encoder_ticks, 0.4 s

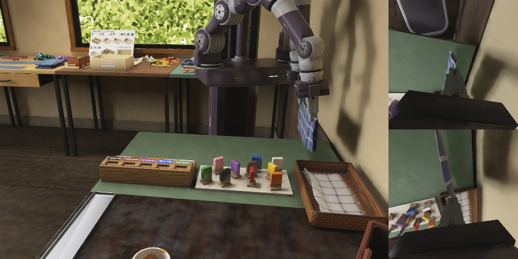R joints -26 44 9 82 7 37 41, 509 47 185, 10 13 -99, 33 93 15, 2. L joints -24 -6 52 107 -19 29 21, 326 112 185, 5 15 -99, 34 93 16, 2. Torso joints 670. Base. Camera 1401 -547 525, -91 20 -36, 21 98 0
1752,2549,2151,2981,2123,2467,2510,2,1780,1985,2644,3261,1832,2374,2282,2,670,0,0,2048

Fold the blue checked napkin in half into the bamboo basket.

1759,2535,2150,2967,2155,2469,2471,1,1774,1984,2616,3253,1802,2418,2313,3,672,0,0,2048
